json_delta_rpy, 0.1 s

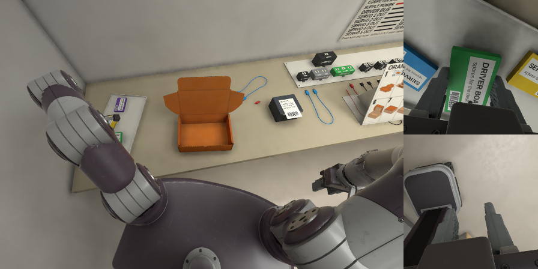R 234 -350 191, 1 -1 -100, -1 -100 1, 38. L 315 536 36, 0 0 -100, 94 35 -1, 57. Base. Camera 5 16 827, 47 10 -88, 22 -98 0

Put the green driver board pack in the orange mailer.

{"right": {"position": {"x": -0.2, "y": -0.4, "z": -0.1}}, "left": {"position": {"x": -0.4, "y": -0.5, "z": 13.6}, "grip": 0.50}}
